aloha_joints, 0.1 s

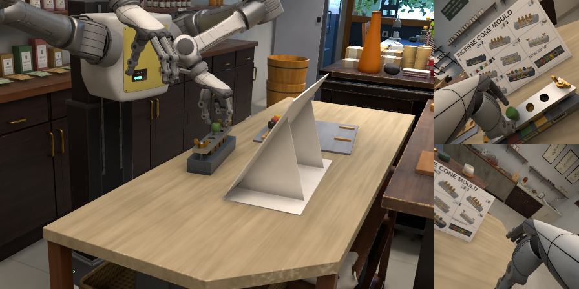R joints 92 103 -74 98 -81 67 -162, 561 -451 1144, 0 0 -100, 100 0 0, 104, tips 9 -10 133, 25 112 135, 6 113 135, -11 113 131. L joints 109 22 -94 125 71 -93 145, 492 -97 950, 3 2 -100, -95 -32 -3, 21, tips 14 -25 134, 17 -77 136, 7 -47 79, -11 -43 71. Torso joints 649. Base. Camera 1300 -1254 1337, -54 78 -31, 81 58 4
[1.902, 0.376, -1.648, 2.175, 1.245, -1.632, 2.534, 0.20, 0.014, -0.025, 0.134, 0.017, -0.077, 0.136, 0.007, -0.047, 0.079, -0.011, -0.043, 0.071, 1.599, 1.796, -1.297, 1.711, -1.419, 1.173, -2.829, 1.00, 0.009, -0.010, 0.133, 0.025, 0.112, 0.135, 0.006, 0.113, 0.135, -0.011, 0.113, 0.131, 0.649, 0.000, 0.000, 0.000]

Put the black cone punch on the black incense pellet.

[1.907, 0.452, -1.642, 2.238, 1.262, -1.642, 2.540, 0.21, 0.014, -0.024, 0.134, 0.017, -0.076, 0.136, 0.007, -0.047, 0.080, -0.011, -0.043, 0.071, 1.600, 1.795, -1.297, 1.712, -1.420, 1.174, -2.827, 1.00, 0.009, -0.010, 0.133, 0.025, 0.112, 0.135, 0.007, 0.113, 0.135, -0.011, 0.113, 0.131, 0.649, 0.000, 0.000, 0.000]
